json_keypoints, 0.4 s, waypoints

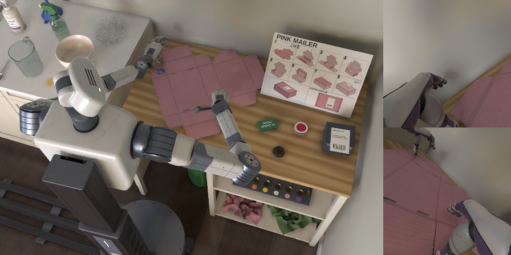R 553 -286 823, 20 6 -98, 94 27 21, 96, tips 13 -13 123, 21 106 124, 4 106 125, -13 107 122, -28 104 102. L 802 51 849, 63 -8 -77, -76 12 -63, 96, tips 14 9 124, 21 -106 124, 4 -106 125, -13 -107 122, -28 -104 102. Base. Camera -503 -559 2399, 49 19 -85, 26 -96 -7
{"right": {"points": [529.7, -293.0, 940.0, 499.0, -301.7, 810.6, 608.0, -269.9, 834.7], "thumb": [12.9, -13.1, 122.5], "index": [21.1, 105.7, 124.2], "middle": [4.0, 106.3, 125.3], "ring": [-12.5, 106.7, 121.6], "little": [-28.1, 104.4, 102.2]}, "left": {"points": [726.3, 60.8, 941.7, 757.3, 57.8, 812.1, 846.0, 43.6, 885.5], "thumb": [13.8, 8.8, 124.0], "index": [21.1, -105.7, 124.2], "middle": [4.0, -106.2, 125.3], "ring": [-12.5, -106.9, 121.6], "little": [-28.1, -104.4, 102.2]}, "base": [0.0, 0.0, 0.000]}

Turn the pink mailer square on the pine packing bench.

{"right": {"points": [507.3, -256.6, 937.6, 476.6, -265.0, 808.2, 585.6, -233.5, 832.3], "thumb": [15.9, -12.1, 123.5], "index": [21.1, 105.6, 124.3], "ring": [-12.6, 106.7, 121.6]}, "left": {"points": [718.7, 78.7, 941.8, 733.7, 88.6, 809.8, 831.0, 71.3, 870.5], "thumb": [15.5, 14.9, 122.0]}}
